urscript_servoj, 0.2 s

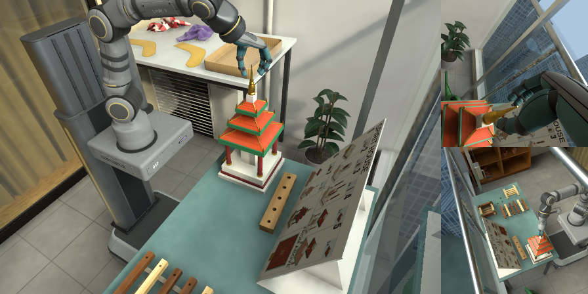R joints -27 3 -24 81 26 70 -44, 472 117 366, -2 0 -100, 70 71 -1, 30, tips 13 18 105, 18 61 106, 4 61 105. Torso joints 465. Camera 784 -498 708, -44 62 -66, 85 52 -8
servoj([-0.4796, 0.0546, -0.4102, 1.4083, 0.4611, 1.2171, -0.7719])
rq_move(159)
set_thumb([0.013, 0.018, 0.105])
set_index([0.018, 0.061, 0.106])
set_middle([0.004, 0.061, 0.105])
set_torso([0.465])

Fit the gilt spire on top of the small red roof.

servoj([-0.4390, 0.1136, -0.4268, 1.1658, 0.4856, 1.4064, -0.7284])
rq_move(127)
set_thumb([0.013, 0.011, 0.105])
set_index([0.017, 0.068, 0.106])
set_middle([0.004, 0.068, 0.105])
